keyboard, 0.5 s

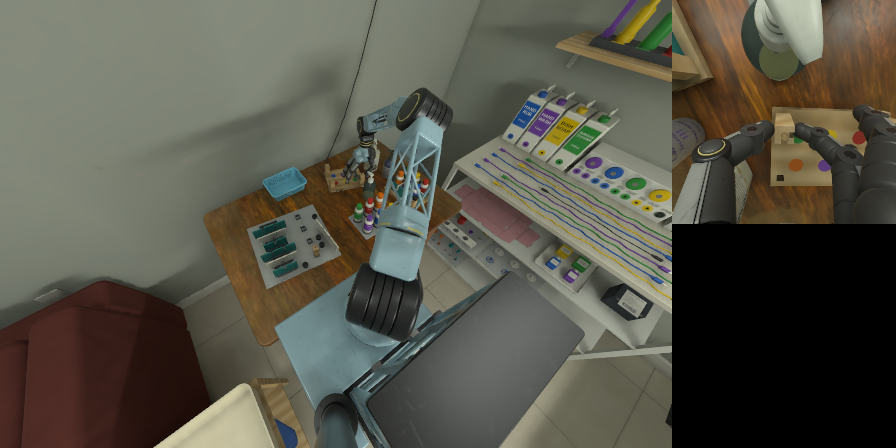R 146 874 930, 0 99 -15, -97 -4 -24, 23, tips 0 -25 175, 30 96 175, 0 22 177, -30 96 175. Camera 948, 0 82 57, 100 0 0

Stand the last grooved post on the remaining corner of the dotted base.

> a3 r36 s2 z7 thumb 0 -2 1 index 0 23 -14 middle 0 3 1 ring 0 23 -14
